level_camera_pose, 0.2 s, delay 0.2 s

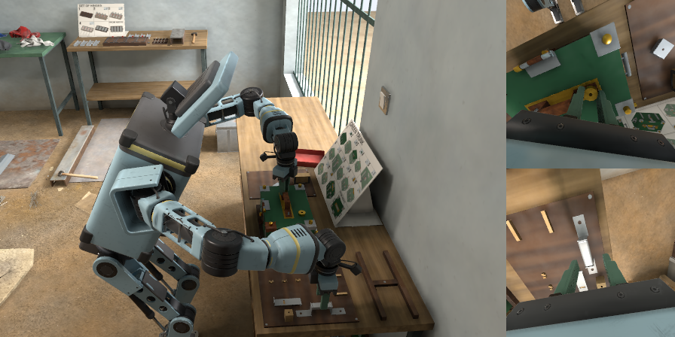R 206 1016 914, -1 100 0, 7 0 -100, 44. L 120 956 1398, 0 100 1, 51 -1 86, 23. Base. Camera 1089, 0 52 85, 100 0 0
R551754478499600500507500400044 L530739600500600501551499586023 B500500500

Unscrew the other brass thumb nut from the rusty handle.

L530739600501600501483500599019
